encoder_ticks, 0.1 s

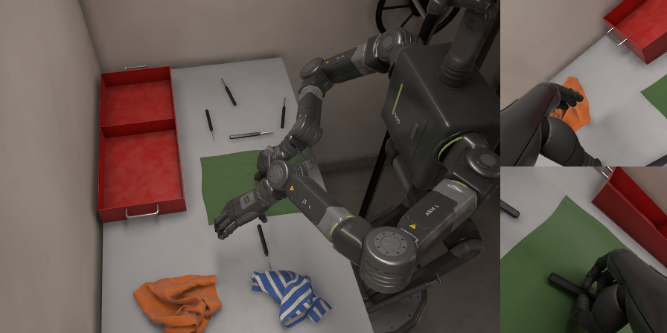R joints 34 36 -63 122 12 -88 68, 393 -111 16, -1 0 -100, 100 -3 -1, 1, tips 17 36 106, 18 58 108, 6 45 64, -10 42 57, -22 41 52. L joints 98 35 -105 105 56 -68 80, 520 112 163, 0 0 -100, -100 0 0, 96, tips 15 12 123, 21 -106 124, 4 -106 125, -13 -107 122, -28 -104 102. Torso joints 360. Base. Camera 622 759 1234, -12 -61 -79, -98 18 0
2430,2454,1336,3431,2186,1042,2824,1,17,36,106,18,58,108,6,45,64,-10,42,57,-22,41,52,3158,2448,854,3244,2682,1275,2961,96,15,12,123,21,-106,124,4,-106,125,-13,-107,122,-28,-104,102,360,0,0,2048

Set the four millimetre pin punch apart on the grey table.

2420,2454,1331,3418,2173,1060,2827,0,17,39,105,18,54,106,6,45,64,-11,43,57,-21,41,53,3158,2448,854,3244,2682,1275,2961,96,15,12,123,21,-106,124,4,-106,125,-13,-107,122,-28,-104,102,360,0,0,2048
